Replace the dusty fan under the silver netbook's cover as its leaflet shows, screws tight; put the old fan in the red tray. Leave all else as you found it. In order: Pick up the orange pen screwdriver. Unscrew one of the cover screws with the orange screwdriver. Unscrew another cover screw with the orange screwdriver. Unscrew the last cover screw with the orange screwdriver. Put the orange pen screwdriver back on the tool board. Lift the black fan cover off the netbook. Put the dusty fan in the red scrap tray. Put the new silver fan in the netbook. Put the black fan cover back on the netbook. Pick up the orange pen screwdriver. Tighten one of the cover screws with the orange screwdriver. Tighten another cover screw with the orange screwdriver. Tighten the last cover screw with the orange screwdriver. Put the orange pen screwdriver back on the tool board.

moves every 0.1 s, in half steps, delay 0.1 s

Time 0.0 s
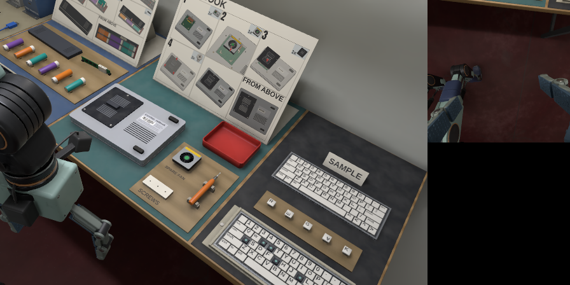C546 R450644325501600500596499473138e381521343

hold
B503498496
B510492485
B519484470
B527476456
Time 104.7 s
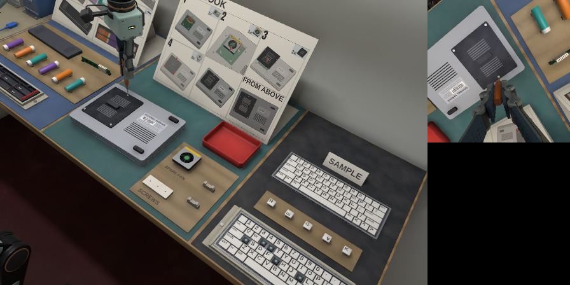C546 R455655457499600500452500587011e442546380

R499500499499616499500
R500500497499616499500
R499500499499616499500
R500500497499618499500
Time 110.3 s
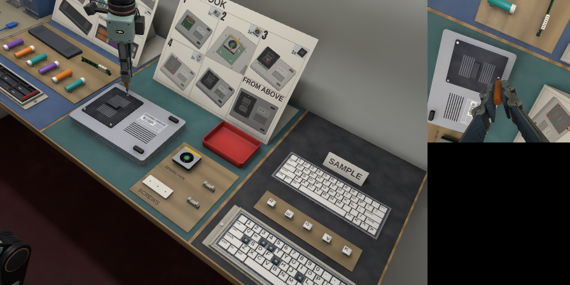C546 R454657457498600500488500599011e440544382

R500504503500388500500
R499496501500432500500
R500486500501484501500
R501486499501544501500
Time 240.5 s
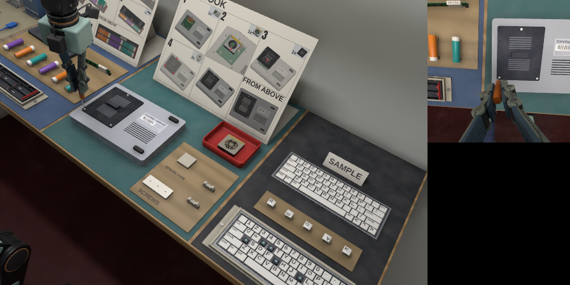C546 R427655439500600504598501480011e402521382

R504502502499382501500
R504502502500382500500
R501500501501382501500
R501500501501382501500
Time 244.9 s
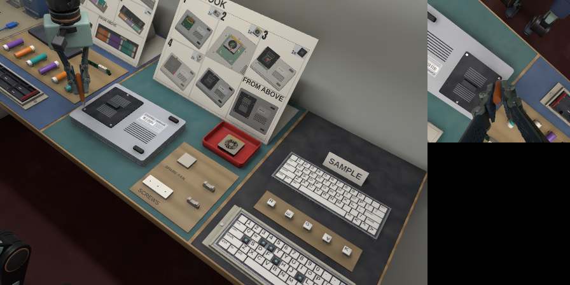C546 R428657440501600496402500479011e379529398

R501496501500568497500
R500488500500518497500
R499488499500456500500
R499494499500408503500
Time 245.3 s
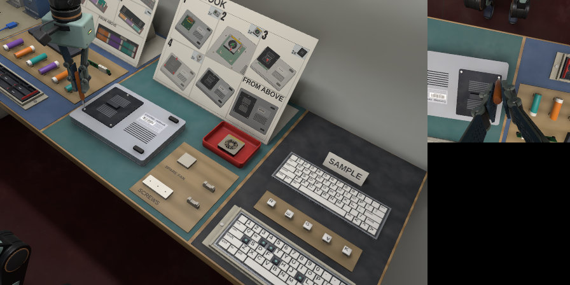C546 R428655441501600495401502514011e375531401

R499500499500388503500
R497500500500386500500
R497500500501386501500
R497500497501384501500
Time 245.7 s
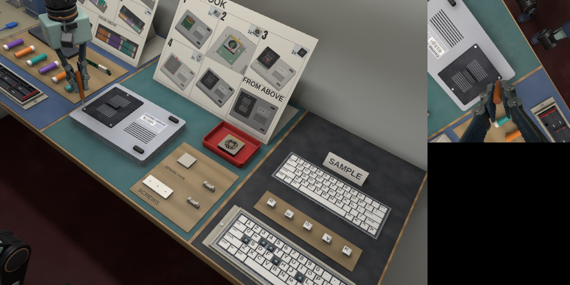C546 R427655441504600497424501436011e380526396

R499500496501384501500
R500500497501384501500
R500502497500382503500
R500500497500384503500
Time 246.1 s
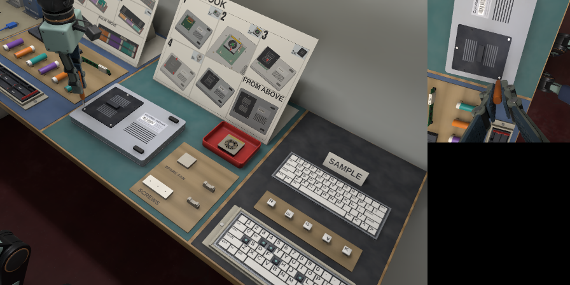C546 R427655440505600501502501400011e388523390

R500500497501386501500
R502500496500384500500
R503500497500384500500
R503500500501384501500
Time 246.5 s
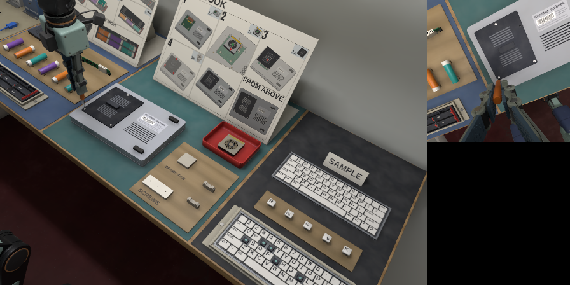C546 R427656439502600504571501430011e396521385

R503500500500382503500
R503502500499392501500
R503502500500432500500
hold
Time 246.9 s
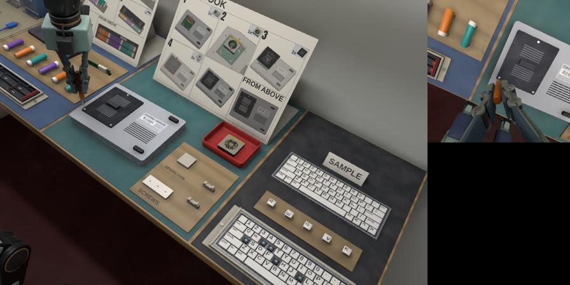C546 R428656439498600503599501514011e404521382

hold
R500500500500500500500
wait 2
R500502500
R500506500
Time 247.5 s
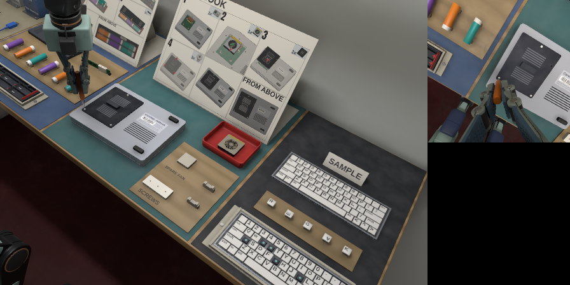C546 R428656439498600504598501519011e405522382

R500510500
R499510499
R499508499
hold
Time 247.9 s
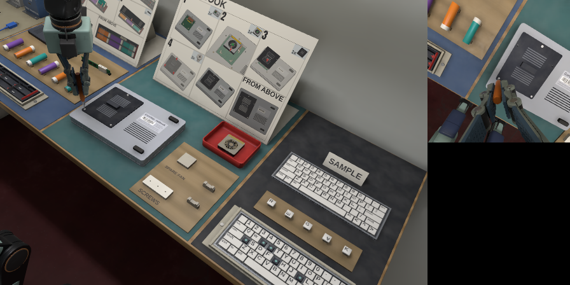C546 R428657439498600504598501518011e406522382

hold
R499508499499548501500
R497506500500598500500
R496506498499616499500
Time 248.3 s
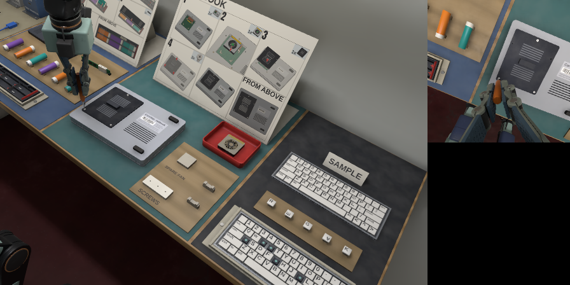C546 R428657439499600505600502494011e405522383

R496506501499616499500
R496506501500614500500
R497506503500610500500
R499506501500612500500
